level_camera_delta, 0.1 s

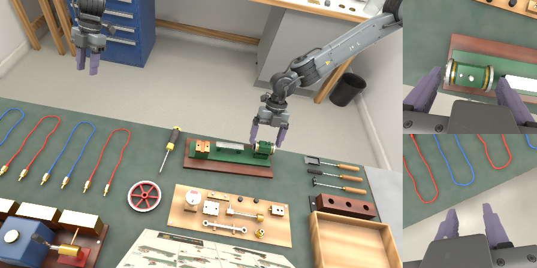R -315 567 674, -16 91 -39, -92 0 39, 40. L 317 670 503, -3 90 -43, -100 0 6, 86. Base. Camera 768, 10 79 60, 99 -13 0

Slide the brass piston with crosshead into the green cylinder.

R500500500 L498472506501492502460 B500500500
